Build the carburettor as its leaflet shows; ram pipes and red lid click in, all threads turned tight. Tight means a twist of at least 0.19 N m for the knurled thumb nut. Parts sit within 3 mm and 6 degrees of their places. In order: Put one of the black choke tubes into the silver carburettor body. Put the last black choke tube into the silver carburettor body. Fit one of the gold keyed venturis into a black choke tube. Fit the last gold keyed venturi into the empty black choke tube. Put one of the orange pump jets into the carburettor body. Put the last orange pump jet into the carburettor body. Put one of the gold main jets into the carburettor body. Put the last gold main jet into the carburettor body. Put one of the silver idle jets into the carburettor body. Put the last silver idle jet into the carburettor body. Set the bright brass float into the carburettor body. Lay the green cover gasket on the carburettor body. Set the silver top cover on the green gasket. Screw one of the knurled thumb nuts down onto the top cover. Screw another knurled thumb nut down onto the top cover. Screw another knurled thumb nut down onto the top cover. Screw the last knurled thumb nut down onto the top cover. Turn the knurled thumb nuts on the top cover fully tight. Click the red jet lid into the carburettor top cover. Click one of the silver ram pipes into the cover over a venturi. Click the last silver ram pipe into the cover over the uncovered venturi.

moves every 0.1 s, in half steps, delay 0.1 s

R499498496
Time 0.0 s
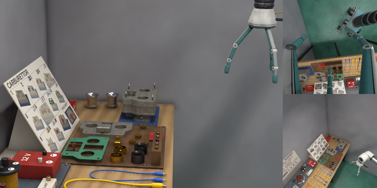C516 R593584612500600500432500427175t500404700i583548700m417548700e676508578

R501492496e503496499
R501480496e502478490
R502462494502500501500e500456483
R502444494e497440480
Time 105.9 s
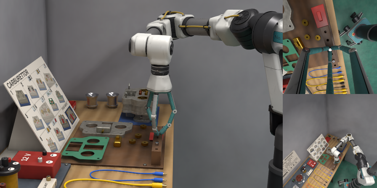C516 R516637625500600500565500424007t500492699i509505699m491505699e533560711

R501460562i488493495m513492494
R499466589t500510496
R501468609500502500500
R501468620i487492494e633374549
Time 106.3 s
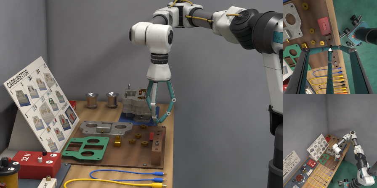C516 R516631638500600500565500424006t500492699i509505699m491505699e546544720

R500468623500502500500m514491494e639384538
R499466625500502500500t500511496e638402525
R499466625i486492494
R499466625m515491493
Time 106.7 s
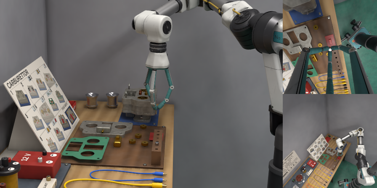C516 R516626661500600500564500423006t500492699i509505699m491505699e570526725

R499468625502502501500
R499468625t500512496i485491494m516490493
R501468624i485491493e585480499
R498470621500502500500i484491493e573492499
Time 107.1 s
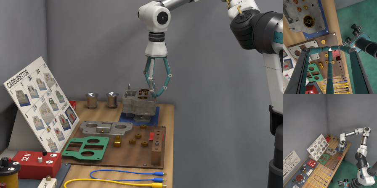C516 R515620683500600500563500422006t500491699i509505699m491505699e588517725

R499478606e555500501
R500488594e536502500
R499502591e525508503
R498514597502502501500e516514504
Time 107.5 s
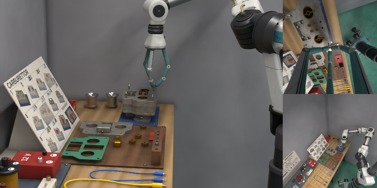C516 R515618701500600499562499422006t500491699i509505699m491505699e597517725

R499522602
R500526600
R500528577
R499526551
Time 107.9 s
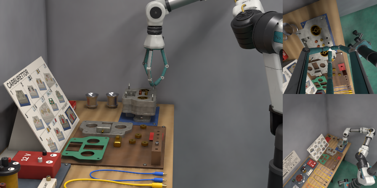C516 R515623719500600499562499421006t500491699i509505699m491505699e600520726

R500518523
R501508509
hold
hold
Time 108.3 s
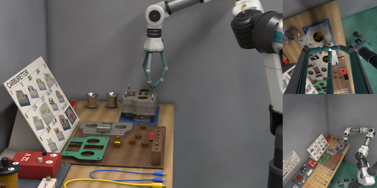C516 R515625722500600500562500421006t500491699i509505699m491505699e599521726

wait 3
R498496495
hold
hold
R499498496
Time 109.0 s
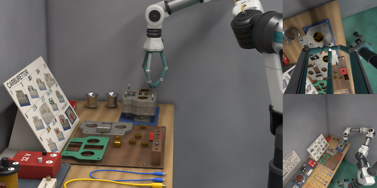C516 R514625722500600500562500421006t500491699i509505699m491505699e599520726

hold
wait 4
R502498507
R505500515498500499500
R505502515
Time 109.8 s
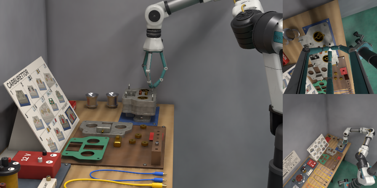C516 R514625722500600500562500421006t500491699i509505699m491505699e599521726

R504506508
R501512498
R499518496
R501514496
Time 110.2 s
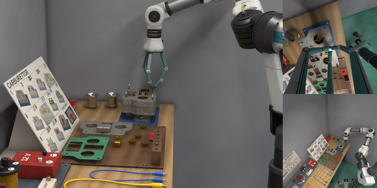C516 R515627724500600499562499421006t500491699i509505699m491505699e599521726

hold
R501500498m516489493
R501498498
hold
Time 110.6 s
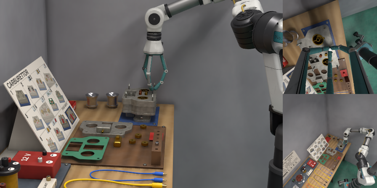C516 R515629724500600499562499421006t500491699i509505699m491505699e598522727

hold
hold
R501510498e490516505
R501522498t500509497i488493495m512492495e487518506
R501522498t500503499i496498498m504497498e487518506
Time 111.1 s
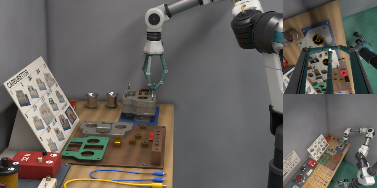C516 R515630724500600499562499421006t500491699i509505699m491505699e598523727

Rt500499500i501500500m499500500e490510505
R499500496t500499500i501501500m499501500
Rt500498500i501501500m499501500
Rt500498500i502501500m498501500
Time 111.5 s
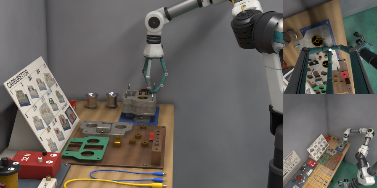C516 R515632724500600499562499421010t500489699i510506699m489506699e597523727

Rt500498500
hold
Ri499500500
Ri499500500
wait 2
R501480492t500498500i502500500m499501500
R502464484
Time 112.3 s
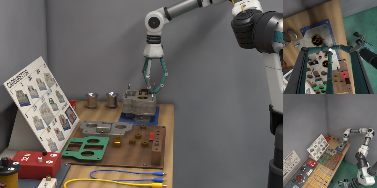C516 R515632724500600499562499421014t500487699i511507699m488507699e597523727

R501456458t500498500i502501500
R502458430t500498500m499501500e495490496
R502466403500498500500e486492497
R500472389e477494498
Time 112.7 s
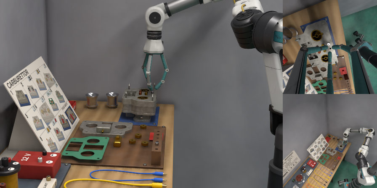C516 R515625716500600499562499421018t500484699i513507699m486508699e598520726

R501482392500496500500e471494498
R500490402i501501500e466500500
R501498404e461506503
R500502396500498500500e450510503
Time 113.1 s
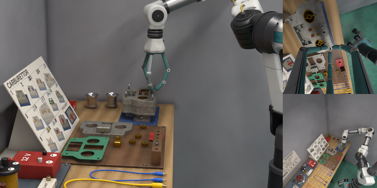C516 R515623698500600500563500422019t500484699i514508699m486508699e593519726

R500508383500496500500e437514503
R501512375e425522502
R501514370498496499500
R501514368498496499500
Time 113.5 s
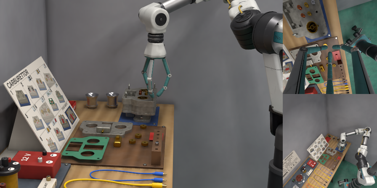C516 R515624678500600500565500424020t500484699i514508699m486508699e581522726

R501514368
R501514368500496500500
R501514368
R501516368500496500500
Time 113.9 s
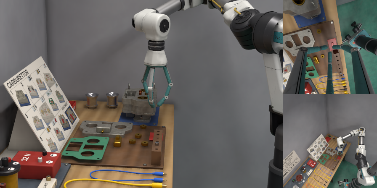C516 R514627655500600500566500425020t500484699i514508699m486508699e560532724

R503516369
R503514369500496500500
R503514369
R503514369499496502500e386620411
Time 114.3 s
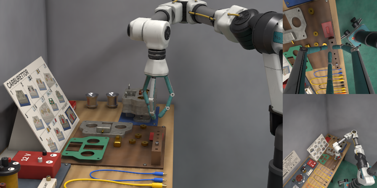C516 R514630633501600500568500427020t500484699i514508699m486508699e536555715

R502514377e402602407
R503512393499496502500
R505520423
R505524451
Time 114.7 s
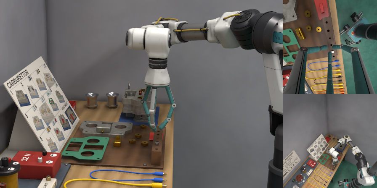C516 R514633612500600500569500428020t500484699i514508699m486508699e520572698

R504520476
hold
hold
hold
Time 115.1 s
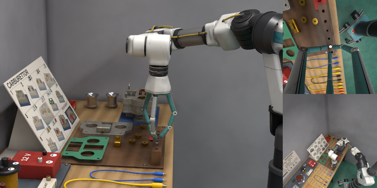C516 R514637608500600500569500428020t500484699i514508699m486508699e519574695

hold
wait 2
R504498501
R506498502
hold
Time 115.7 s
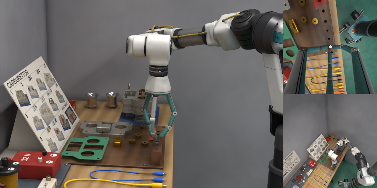C516 R514637608500600500570500428020t500484699i514508699m486508699e519574695

hold
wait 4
R503510497
R505522498
R507530498
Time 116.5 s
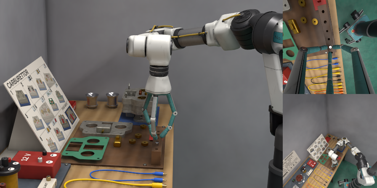C516 R515638608500600500569500428020t500484699i514508699m486508699e519575695

R506528500t500502500i499499500m502499500
R504520499t500504500i497498500m504498500
Rt500504500m504498500
R503502499t500504500i497498500m504498500
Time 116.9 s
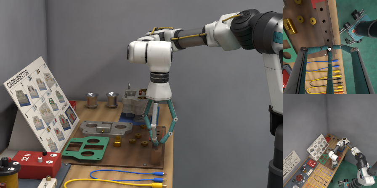C516 R515642608500600500569500428014t500487699i513507699m489507699e520576696

R503500499t500504500i497498500m504497500
Rt500504500i497498500m504497500
Rt500499500i496498500m500499500
Rt500504498i496498498m504497498
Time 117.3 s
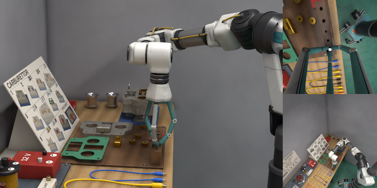C516 R515643608500600500569500428009t500489700i510506699m491506700e520576696

R503496499t500509497i490495496m511494496
R503476499t500514495i485492494m517490493
R502456501t500514495i484491493m518490492
R503448514t500513495i484490493m517489492
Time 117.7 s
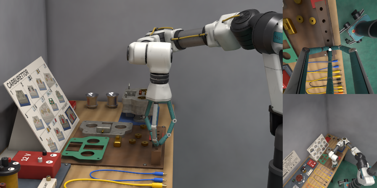C516 R515641608500600500569500428006t500491699i509505699m492505699e520575696

R504452531
R503462561
R503470586
R502474610
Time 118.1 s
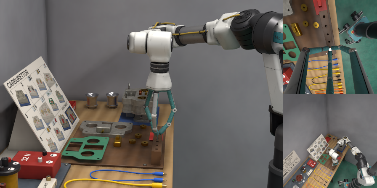C516 R515633615500600500569500428006t500491699i509505699m492505699e526566705

R503474620501498498500
R501472624
R500472623
R500472623e640368553
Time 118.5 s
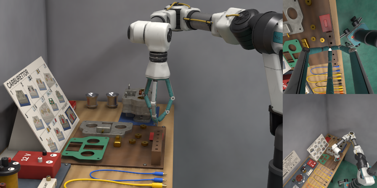C516 R515629636500600500570500429006t500491699i509505699m492505699e547544720

R501472624500498500500e641386539
R501472624
R501472626
R501472626
